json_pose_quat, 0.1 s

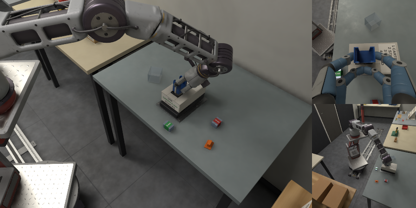R 818 167 146, -36 41 -84, 75 66 0, 40, tips 18 -27 146, 18 30 147, -18 5 139, -18 -5 139. Base. Camera 682 -541 829, 2 66 -75, 100 -3 0
{"arm": {"position": [0.818, 0.167, 0.146], "rotation": [0.257, -0.393, -0.875, -0.117], "gripper": 0.040, "thumb": [0.018, -0.027, 0.146], "index": [0.018, 0.030, 0.147], "middle": [-0.018, 0.005, 0.139], "ring": [-0.018, -0.005, 0.139]}, "base": [0.000, 0.000, 0.000]}

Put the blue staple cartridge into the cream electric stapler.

{"arm": {"position": [0.819, 0.167, 0.140], "rotation": [0.257, -0.393, -0.875, -0.118], "gripper": 0.026, "thumb": [0.018, 0.015, 0.124], "index": [0.018, -0.027, 0.111], "middle": [-0.018, -0.024, 0.119], "ring": [-0.018, 0.024, 0.119]}}
